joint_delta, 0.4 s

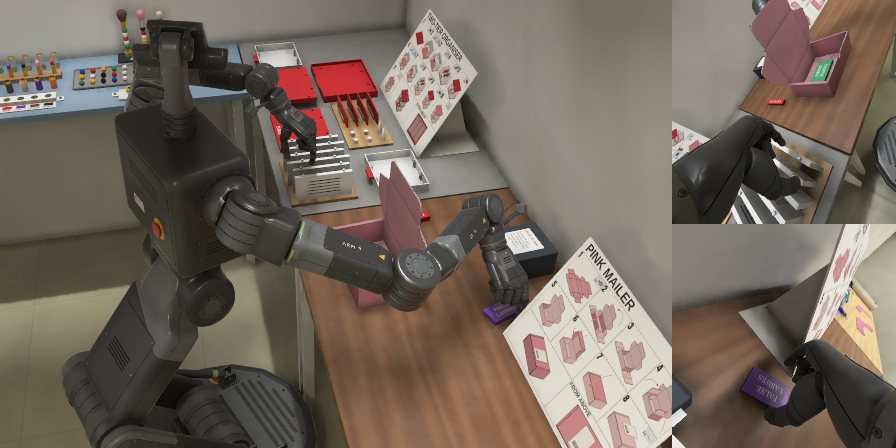R joints 65 42 -66 68 36 -102 113, 549 -432 850, 0 0 -100, -4 -100 0, 48, tips 15 4 125, 15 90 125, 6 44 74, -10 40 66, -21 39 59. L joints 64 67 -67 124 81 -57 -2, 388 187 942, 0 0 -100, -55 83 0, 33, tips 15 -13 125, 15 -80 125, 7 -44 74, -10 -41 66, -21 -39 59. Torso joints 302. Base. Camera -459 -1198 2088, 44 63 -65, 83 -56 1

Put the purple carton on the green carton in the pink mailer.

R507498469489518520513498t500502500i500497500m500500500r500500500l500500500 L498500499499498502499501t500501500m500500500r500500499l500500500 T502 B500500500
